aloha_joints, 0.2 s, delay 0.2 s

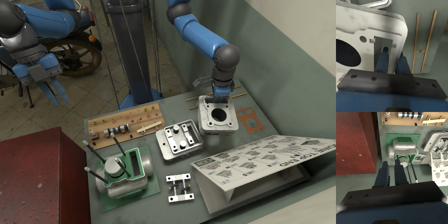R joints 4 -6 131 11 -102 -22, 449 -197 304, 39 16 -91, -39 92 0, 17. L joints 16 -1 101 -4 -97 65, 424 333 150, 3 9 -100, -99 15 -2, 20. Torso joints 822. Base. Camera 803 72 714, -54 9 -84, 15 99 1
[0.281, -0.021, 1.767, -0.075, -1.687, 1.132, 0.21, 0.067, -0.099, 2.287, 0.196, -1.788, -0.384, 0.18, 0.822, 0.000, 0.000, 0.000]

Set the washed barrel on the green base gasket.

[0.165, 0.107, 1.806, 0.019, -1.804, 0.992, 0.00, 0.070, -0.104, 2.290, 0.198, -1.787, -0.386, 0.18, 0.822, 0.000, 0.000, 0.000]
